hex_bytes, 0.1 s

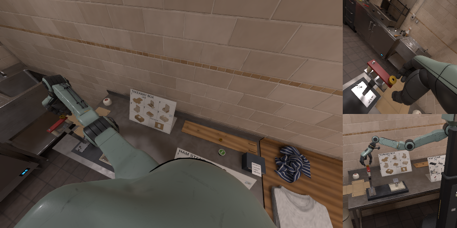R -663 561 432, -3 100 1, -99 -3 15, 39, tips 19 27 149, 31 85 150, 8 85 150, -13 48 80. Base. Head 24 53. Camera 913, 0 80 60, 100 0 0

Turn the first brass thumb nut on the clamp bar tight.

8D37CE7FD800800800A8B8008008007FF80E8018008008008008008007FC800803800800
